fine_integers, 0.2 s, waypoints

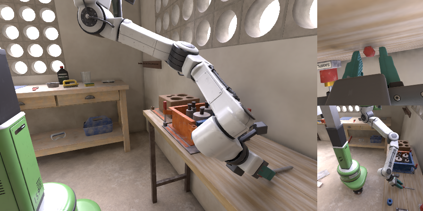R 721 -479 22, 80 -8 -60, 9 100 0, 31. Base. Camera 305 -742 335, 34 90 -27, 93 -36 -3
72056,-47918,2245,1059,22114,-513,3071,0,0,0

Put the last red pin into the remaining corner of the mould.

72064,-47922,1927,1057,22114,-517,3071,3,7,1
